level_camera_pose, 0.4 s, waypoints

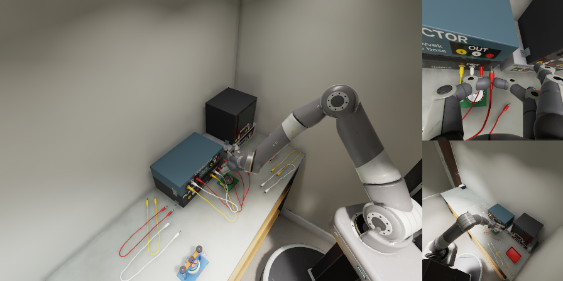R 88 868 798, -33 68 66, 65 -34 68, 4, tips 0 -17 158, 30 94 176, 0 11 161, -30 94 176. Base. Camera 1017, 0 67 75, 100 1 0
R522717450467568566565466568004t500500500i500500500m500500500r500500500 B500500500

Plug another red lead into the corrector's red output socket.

R518720453468567567566465567000t500521485m500468474
